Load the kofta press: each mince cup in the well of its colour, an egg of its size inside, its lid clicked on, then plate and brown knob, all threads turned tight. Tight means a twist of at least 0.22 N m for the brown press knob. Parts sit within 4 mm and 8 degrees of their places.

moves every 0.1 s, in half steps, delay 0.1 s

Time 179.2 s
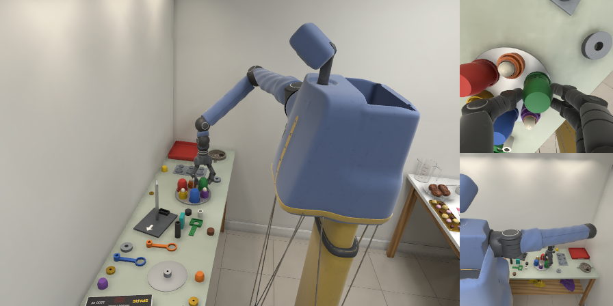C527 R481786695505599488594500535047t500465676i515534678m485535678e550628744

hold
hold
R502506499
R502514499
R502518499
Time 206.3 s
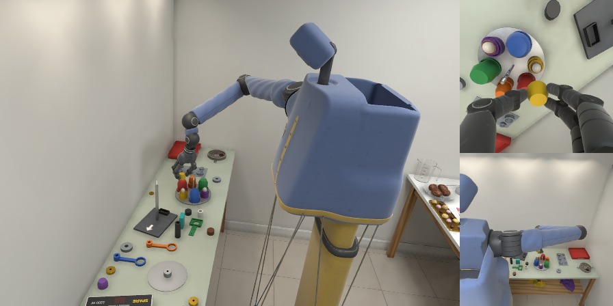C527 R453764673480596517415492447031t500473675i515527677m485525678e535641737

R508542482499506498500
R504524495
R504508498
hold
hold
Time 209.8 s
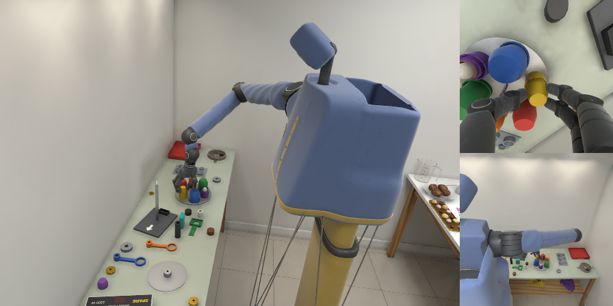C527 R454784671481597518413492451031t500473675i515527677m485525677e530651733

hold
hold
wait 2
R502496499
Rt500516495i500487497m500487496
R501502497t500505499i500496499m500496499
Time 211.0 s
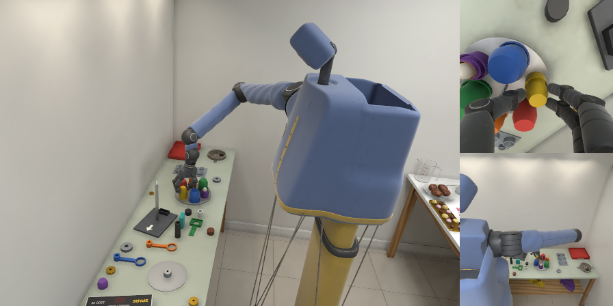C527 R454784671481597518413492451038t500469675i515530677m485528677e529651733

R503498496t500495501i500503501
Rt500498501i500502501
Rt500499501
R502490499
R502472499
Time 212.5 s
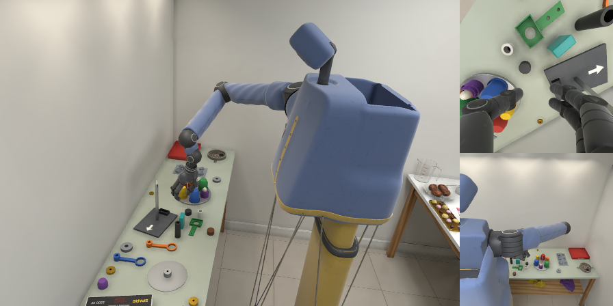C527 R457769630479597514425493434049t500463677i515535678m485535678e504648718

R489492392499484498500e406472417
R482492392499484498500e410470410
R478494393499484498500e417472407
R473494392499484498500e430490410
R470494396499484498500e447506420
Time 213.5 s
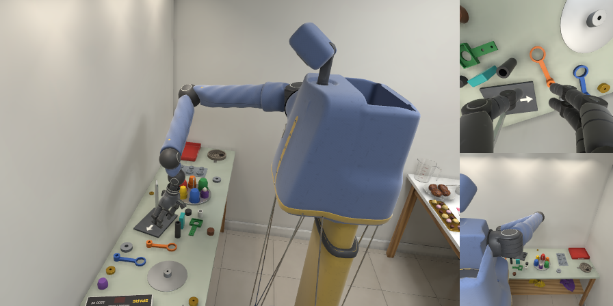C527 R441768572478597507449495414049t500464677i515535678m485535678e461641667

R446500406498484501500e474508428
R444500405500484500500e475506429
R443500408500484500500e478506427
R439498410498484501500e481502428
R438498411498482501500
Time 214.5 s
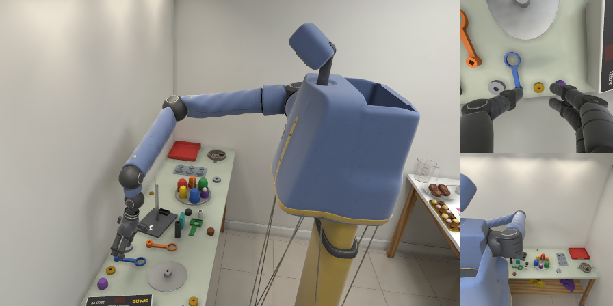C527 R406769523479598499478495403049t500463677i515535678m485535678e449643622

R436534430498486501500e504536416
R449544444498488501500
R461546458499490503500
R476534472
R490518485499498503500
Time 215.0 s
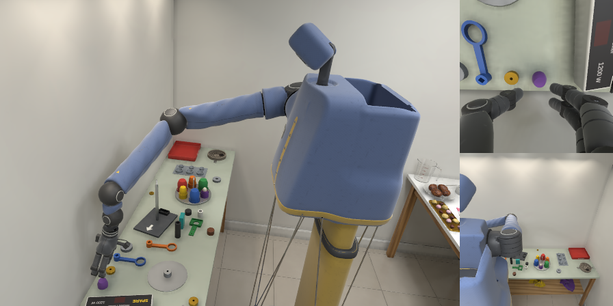C527 R391780507480598497489495401049t500464677i515535678m485535678e450650601

R496506497
R500500500
hold
hold
hold
hold
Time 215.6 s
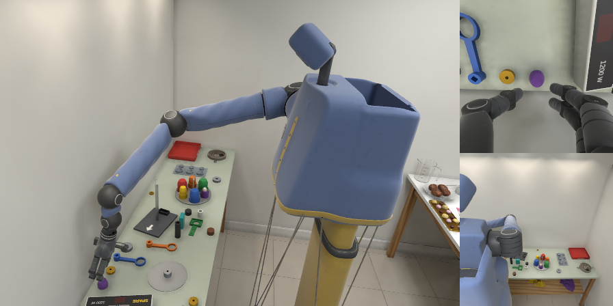C527 R390782506479598497490495401049t500464677i515535678m485535678e451652598

hold
R503498501
hold
hold
R504500498500498500500
R504508498500492500500
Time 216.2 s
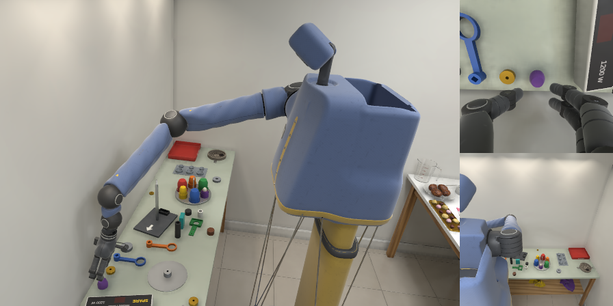C527 R390782506479598497490494401049t500464677i515535678m485535678e451652598

R504516498500486500500
R502532499500482500500
R502548499500482500500
R504554498500488500500
R503546496
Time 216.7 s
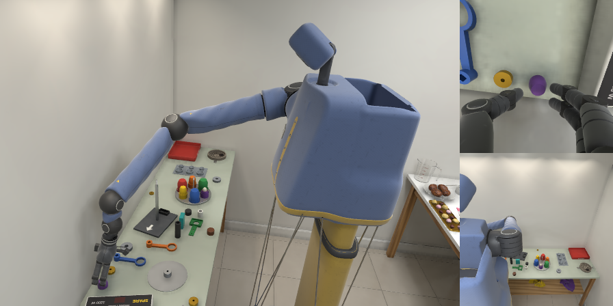C527 R390791506480598494504495400049t500464677i515535678m485535678e452655598

R503530496
R504514498
R503502501
hold
hold
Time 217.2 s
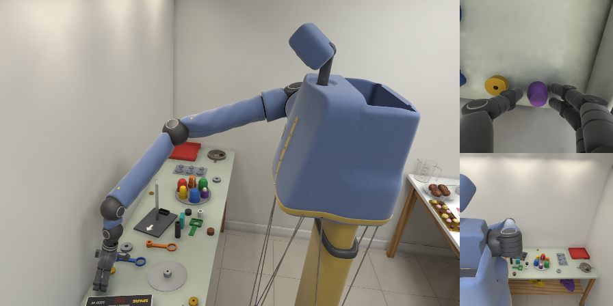C527 R391797505480598493505494400049t500464677i515535678m485535678e453660596

hold
Rt500505500i500495500m500496501
hold
Rt500505500i500495500m500496500
R502498499t500505500i500495500m500494500
Rt500505500i500495500e500498488
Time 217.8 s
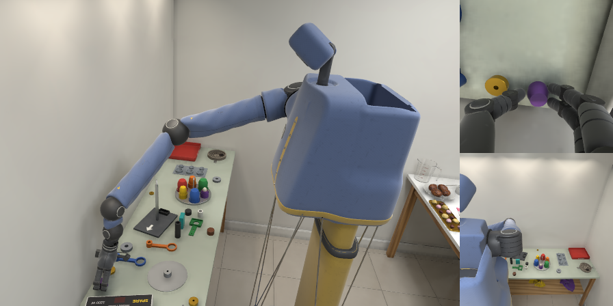C527 R391797505480598493505494400040t500468677i515530678m485532678e453660596

Rt500505500i500495500m500495500
Rt500504499i500497499m500497499
Rt500513496i500490497m500490497
Rt500522491i500483494m500483494
Rt500525489i500481493m500481493
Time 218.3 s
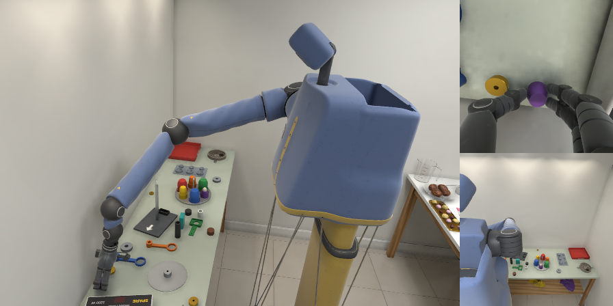C527 R391797506480598493505494400033t500472677i515527678m485528678e453659596

R502484499t500525490i500480493m500480493
R502462499t500524491
R508436502t500523491
R519412510500496500500
R530402522500494500500e481440554
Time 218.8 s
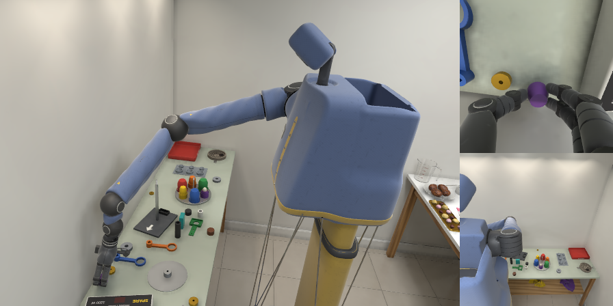C527 R391790506479598493505494400031t500474676i515526678m485527678e451655599

R544406538500492500500e484436570
R558428552502490499500
R571456566501486497500
R574478573501486497500
R576490579501486497500e510484593
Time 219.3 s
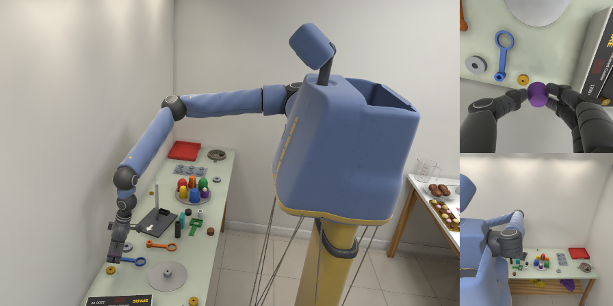C527 R404769518479597491514494401031t500474676i515526678m485527678e448640622

R575496582502484499500e514486593
R574498585502484499500e519488597
R571496584501484497500e522488595
R571496589501484497500
R566496587501486497500
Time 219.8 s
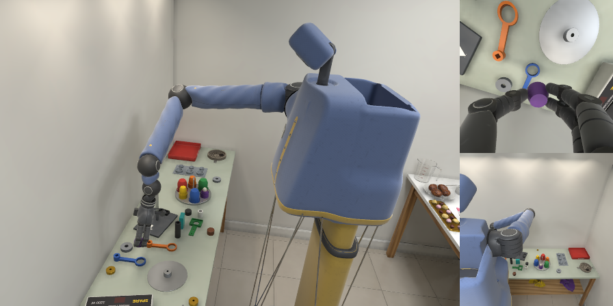C527 R424767541480597489528495404031t500474676i515526678m485527678e453636648

R562496592501486497500e538492598
R560496593502484499500e541486600
R558496594500484500500e549486601
R555496593499484498500e555488600
R555496595501486497500e559488600
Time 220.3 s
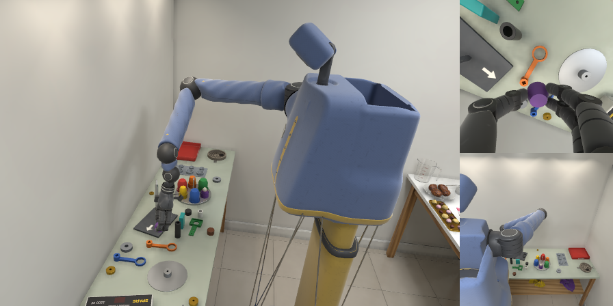C527 R440766567482597486541495409031t500474676i515526678m485527678e464632676

R553496596502486499500e566490599
R550496596502484499500e572492598
R548494597500484500500e580488595
R547494598500486500500e585486593
R545494599499486498500e593488590
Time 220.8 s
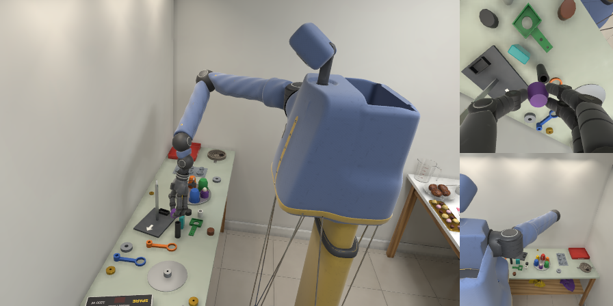C527 R454766594485598484554495416031t500474676i515526678m485527678e482629703

R545496599501484497500e595488587
R544496601502484499500e602486586
R541494600500486500500e607484578
R539494600500486500500
R539494600502486499500
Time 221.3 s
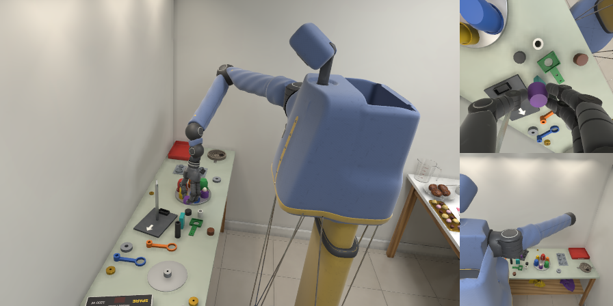C527 R466765623488598482566494425031t500474676i515526678m485527678e509625726

R541496600502486499500
R538494602500484500500e627504556
R535494602500484500500
R536496603502486499500
R535494602502486499500
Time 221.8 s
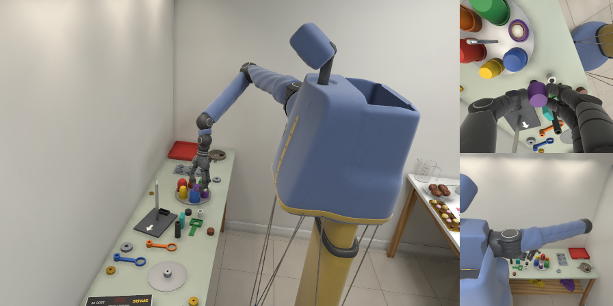C527 R476764651491597480576494436031t500474676i515526678m485527678e542624742

R537494601500486500500
R531510586500488500500
R521536559503492501500
R510544531503496501500
R504534511
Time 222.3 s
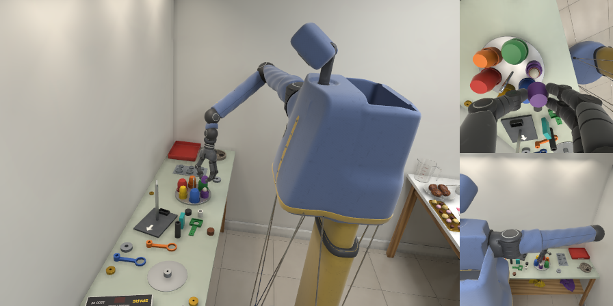C527 R484767676493598479583494445031t500474676i515526678m485527678e564623748

R500518500
hold
hold
hold
hold
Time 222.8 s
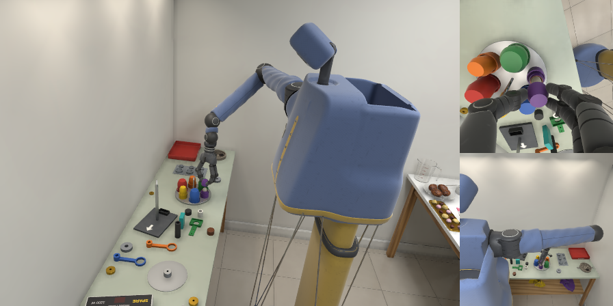C527 R485773678493598479584494445031t500474676i515526678m485527678e562624747

hold
hold
hold
hold
hold
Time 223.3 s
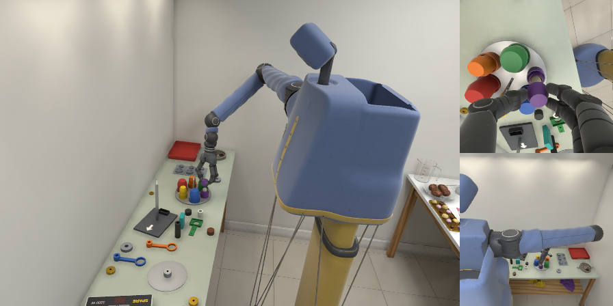C527 R485773678493598479584495445031t500474676i515526678m485527678e562624747

hold
R503496496
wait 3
R502520499
R503540501
R501542502
R502534499500498500500
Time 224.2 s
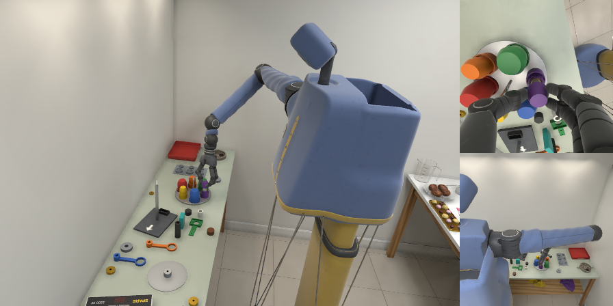C527 R485777678493598479583494445031t500474676i515526678m485527678e560626747

R501522497
R504512498e499514498
hold
R504498498
hold
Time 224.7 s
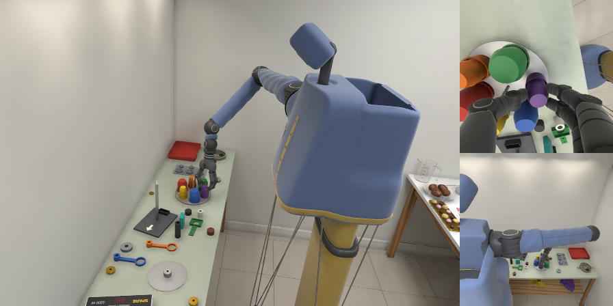C527 R485784678494598479584494446031t500474676i515526678m485527678e557629746

hold
hold
hold
hold
R502506499
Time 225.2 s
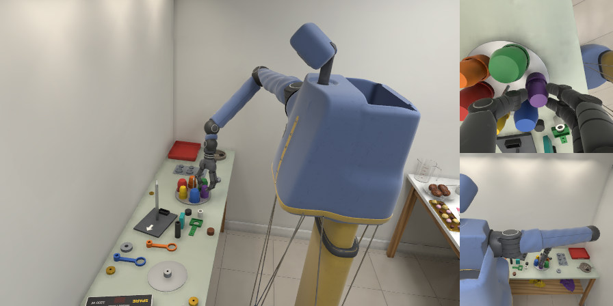C527 R485784678493598479584494446031t500474676i515526678m485527678e557629746

R502512499
R502516499
R502522499
R502522499
R502518499
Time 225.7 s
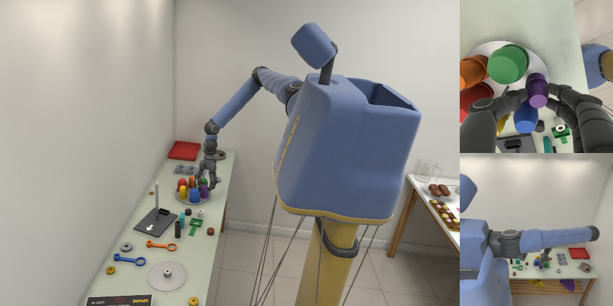C527 R485785678493597479584494446030t500474676i515526677m485527677e556629746

R502508499
R504500498
R503500496
R503500496
hold
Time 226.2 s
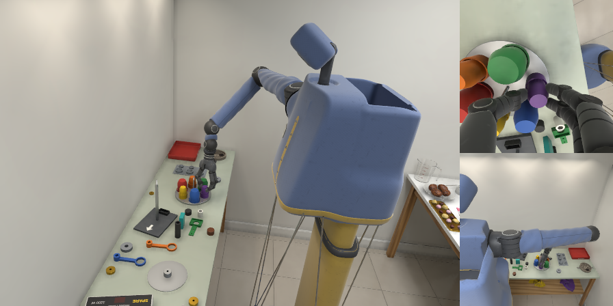C527 R485784678494598479584494446030t500474676i515526677m485528677e557629746

hold
R504496498500500500500
hold
R501498497
hold
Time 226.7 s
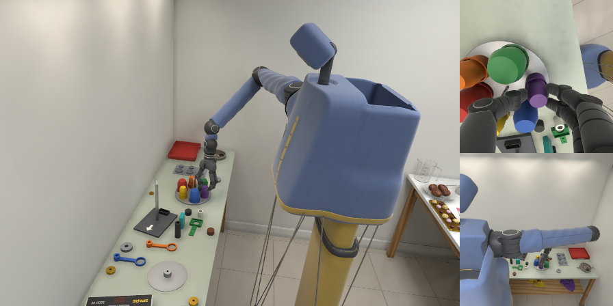C527 R485784678494598479584494446030t500474676i515526677m485527677e557629746

R502496499
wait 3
Rt500517494i500486496m500486496
Rt500505499i500496499m500496499
Rt500499500i500501500m500501500
Rt500498500i500502500m500502500
